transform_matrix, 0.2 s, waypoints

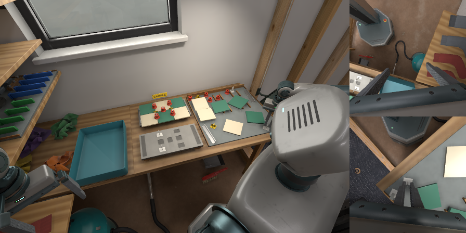R 248 -552 48, 0 0 -100, 97 24 0, 15. L 435 478 315, 0 0 -100, 0 100 0, 128. Base. Camera 88 289 817, 56 -43 -70, -65 -75 -6
right matrix: -0.245 0.970 -0.004 0.248 0.970 0.245 -0.004 -0.552 -0.003 -0.005 -1.000 0.048; gripper: 0.015
left matrix: -1.000 0.003 -0.002 0.435 0.003 1.000 0.001 0.478 0.002 0.001 -1.000 0.315; gripper: 0.128
base: 0.000 0.000 0.000

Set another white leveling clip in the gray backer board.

right matrix: -0.245 0.970 0.002 0.249 0.970 0.245 0.001 -0.553 0.001 0.003 -1.000 0.039
left matrix: -1.000 0.003 -0.002 0.435 0.003 1.000 0.000 0.478 0.002 0.000 -1.000 0.315
